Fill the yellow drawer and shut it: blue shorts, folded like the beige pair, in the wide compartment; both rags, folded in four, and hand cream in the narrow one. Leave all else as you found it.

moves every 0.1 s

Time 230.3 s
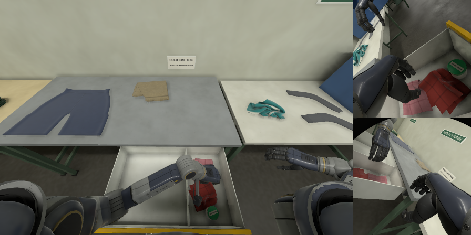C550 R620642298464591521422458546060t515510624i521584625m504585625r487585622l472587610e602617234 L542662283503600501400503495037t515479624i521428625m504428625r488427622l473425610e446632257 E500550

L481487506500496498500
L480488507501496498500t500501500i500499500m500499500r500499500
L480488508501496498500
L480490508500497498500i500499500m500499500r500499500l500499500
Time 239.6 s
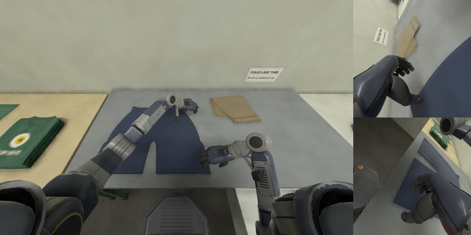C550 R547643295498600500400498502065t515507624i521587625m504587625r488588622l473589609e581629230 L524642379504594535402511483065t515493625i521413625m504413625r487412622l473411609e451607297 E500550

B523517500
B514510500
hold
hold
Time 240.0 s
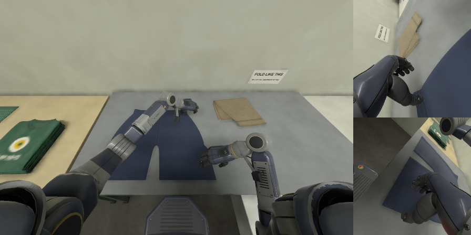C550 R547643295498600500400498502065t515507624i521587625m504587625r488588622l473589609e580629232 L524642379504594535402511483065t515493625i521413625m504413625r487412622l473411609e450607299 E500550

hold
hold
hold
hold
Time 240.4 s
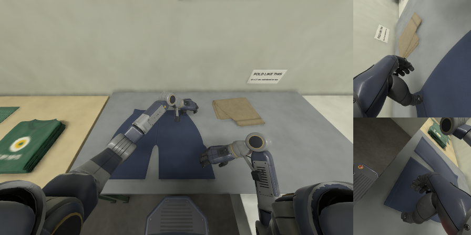C550 R546643296498600501400498501065t515507624i521587625m504587625r488588622l473589609e579629234 L524642380504594535402510483065t515493625i521413625m504413625r487412622l473411609e449607300 E500550

L499499499
hold
hold
hold
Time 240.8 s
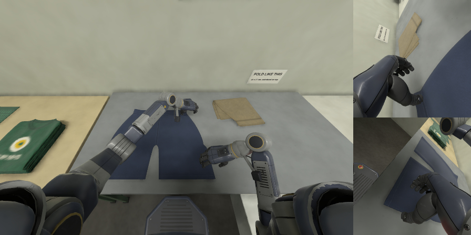C550 R546643296498600501400498502065t515507624i521587625m504587625r488588622l473589609e579629234 L524642380504594535402510483065t515493625i521413625m504413625r487412622l473411609e449607300 E500550

R496502499e503499500 L496502501
R491505499t500501500i500499500m500499500r500499500l499500500e505498499 L491506502500499501500i500501500r500501500l499500500
R488508499e508497497 L488510503500498503500t500499500m500501500l499498499
R487511498500499500500t500502500m500500501r500498500l500499500e512495497 L487514504500498503500t501500500m501500500r500502500l500501500
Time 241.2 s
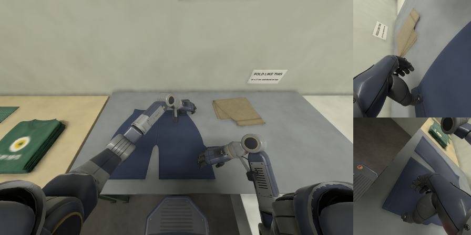C550 R543646296498600500400498501064t515507624i521586625m504586625r488587622l472587610e581629233 L520645381501594535402508481065t515493625i521414625m504413625r487413622l473413610e448607300 E500550

R490514498t500501500i500499500m500499500l500502499e516493497 L489516503500498503500t501495500i500503500m500501500
R493516499500499500500m500499500l500502499e517492497 L493517501500498503500t500499500i500501500m500501500l500499499
R496516499e518491497 L497516500t500496500i500502500m500502500
R498515499e518491498 L498515499t500501500i500499500m500501500l499496499
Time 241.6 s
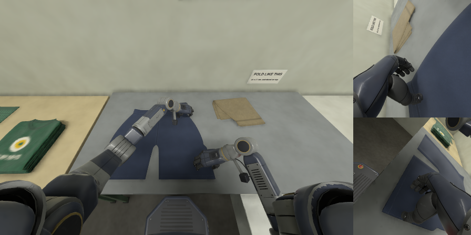C550 R540652296498600500400498500063t515508624i521586625m504586625r488586622l473585610e589625231 L518652382497594535402505479061t515491625i521416625m504414625r487414622l474416611e448608299 E500550

R499512499e514492498 L498512499500500500500t500501500
R499509499e510494499 L499509499
R499505499l499503499 Ll499497499
hold
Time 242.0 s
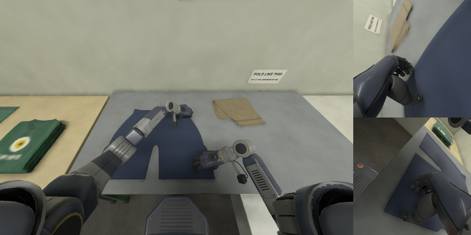C550 R540656296498600500400498500063t515508624i521586625m504586625r488586622l473584611e593623230 L517656382497594534402505479062t515491625i521415625m504415625r487414622l473414610e449609298 E500550

L499499499
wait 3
R500501499 L500501499
R500503499 L500503499
R500505499 L500504498
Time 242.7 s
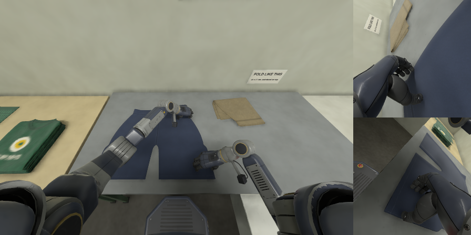C550 R540657296498600500400498500063t515508624i521586625m504586625r488586622l473584611e593623230 L517657382497594534402504479062t515491625i521415625m504415625r487414622l473414610e449609298 E500550

R499506499 L499505498
R499505499 L499505499
R500504499 L499504499
R500505499
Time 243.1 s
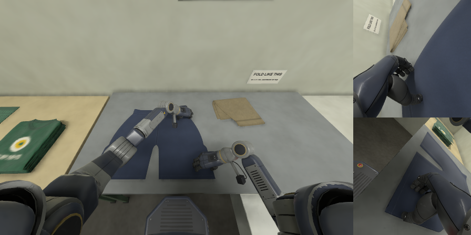C549 R540659296498600500400498500063t515508624i521585625m504585625r488586622l473584611e593623230 L517658383497594535402505479062t514492624i521415625m504415625r487414622l473414610e450609299 E500550

R500504499
L499504500
Rt501501501
hold
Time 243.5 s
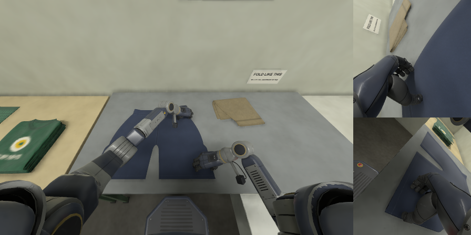C549 R540659297498600501400498500063t515508624i521585625m504585625r488586622l473584611e593623230 L518658383497594535402504479062t514492624i521415625m504415625r487414622l473414610e450609299 E500550

R500503500
Rt501501500m501501501 Lt502500500
hold
Rt501502500 Li499500500
L498504499
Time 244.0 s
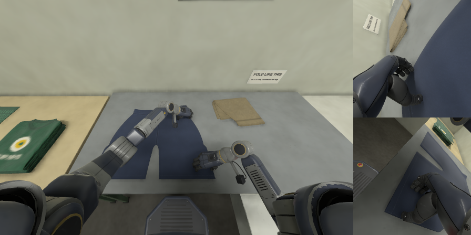C549 R540659297498600501400498500062t515508624i521585625m504585625r488586622l473584611e593623231 L518658383497594535402504479063t515492624i521415625m504415625r487414622l473414610e450609299 E500550

hold
Rt500505500i500498500m500499500r500494500l499498499 Lt501495500i500502500m500501500r500506500l499503499
R498503499t500513500i500493500m500497500l499497499 L496505499t501487500i500507500m500503500l499504499
R497503499t501522498i500489500m500494499r500495500 L495504498t502478498i500511499m500506499r500505500
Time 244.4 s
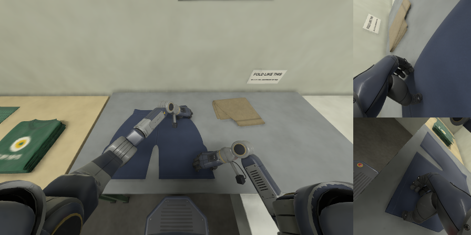C549 R540659297498600501400498500055t515512624i521581625m504583625r488581622l472581610e593623231 L517659383496594535402504479056t514488624i520419625m504417625r487419622l473418610e450609299 E500550

R496503499t502528496i499486499m500492499r500497500l500498499 L495504498t502472496i500514499m500508499r500503500l500502499
R496503499t502525495i499486498m500490499r500494500l500495499 L496504499t503475495i500514499m500509499r500505500l500505500
R497503499t501513497i500489498m500491499r500491500l500492500 L496504499i500511499m500509499r500508500l500508500
R498503499t500502500m500492500r500490500l500491500 L496504498t501495499i501508499m500507499r500509500l500509500
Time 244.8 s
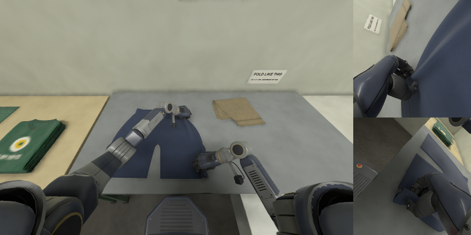C550 R538659296497600500400497500016t516539620i521568624m504572624r488573622l472574609e593623230 L516659382498594535402505479017t517461620i520432624m504428624r487426622l472425609e449610298 E500550

R498502499t499495502i500497501r500492500l500492500 L495504497t499503502m500505500r500509500l500508500
R497503499i500499501l500496500 L494504498t499505502i501502500r500505500
R497503499t499492502i500502501m500500501r500501500l500501500 L494504498t499508503i500499501m500500501r500500499l499500500
R497503499t499489503i501504502m500500502 L494505498t499509503i500496502m500498501r500502500l500501500
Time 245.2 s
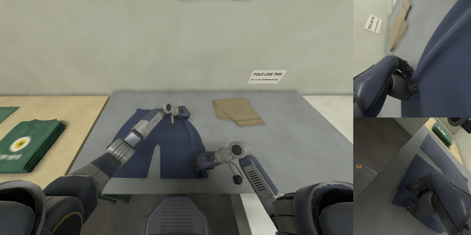C549 R537659296497600500400497500018t516533622i520565624m504568624r488568622l472570609e592623231 L515659382498594535402506479021t516467622i521433624m504431624r487432622l472430609e448610297 E500550

R496504500t499488503i501506502m500501502 L494505498t500502502i500499501m500499501r500502500l500502500
R496504500t500494502i500503501m500502501r500495500l500496500 L494506498t501493499i500504500m500502500r500503500
R497504500t500506499i500497499m500499500r500494500l500494500 L494506499t502484495i500510498m500506499r500502500l500502500
R497504500t501516496i500491498m500496499 L494506499t502481493i500514497m500507498r500502500l500502500
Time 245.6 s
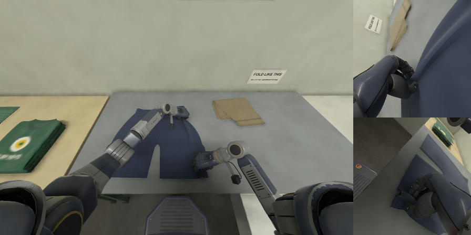C549 R535659297498600500400498500020t515531623i521565625m504567625r488564622l472566609e592624232 L513659382498594535402506480009t516458621i520436624m504434624r487435622l472433609e447611297 E500550

R497504500t502523492i500488496m500494498 L494506498t501485494i500512497m500506498r500503500l500503500
R497503499t502518493i500490497r500498500l500498500 L494506498m500504499r500503500l500503500
Rt501510496m500496499r500497500l500498500 Lt501494498l500503500
R500502499t501507498i499495499m500498500 Lt501496499i500507499r500502500
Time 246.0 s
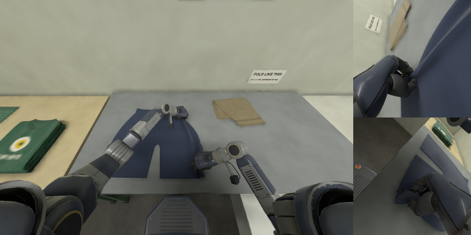C549 R534659297498600500400498500002t516544620i521559623m504562623r488562622l472564609e592624232 L513659382498594535402506479002t516454619i520438624m504436624r487438622l472436609e446611296 E500550

Rt501506498r500498500l500498500 Lt500498500i501506499m500502500
Rt501504499i500496500m500499501r500498500 Lt500500501i501505499r500502500l500501500
Rt500501500i500497500m500500501l500498500 Lt500503501i501503499m500501500r500502500l500502500
Rt500499501i500498500 Lt499504502i500502500
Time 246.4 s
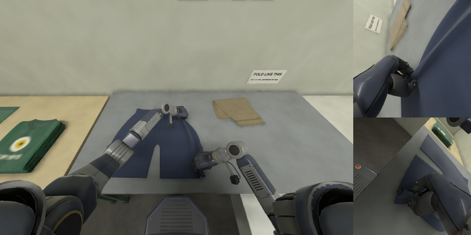C549 R534659297497600500400497500003t516543621i521559624m504561624r488559622l472562609e592624232 L513659382498594535402506479004t516456621i521438624m504437624r487440622l473438609e446611296 E500550

Rt500497502i500500501r500499500l500498500 Lt499505502i500501501m500500501
Rt500496502i500501501m500501501r500499500 Lt499505502i500500501m500499501
Rt500496502r500498500 Lt500504501r500501500l500501500
Rl501499500 Lt500503501r500502500
Rt500496501 Lt500503501l500501500
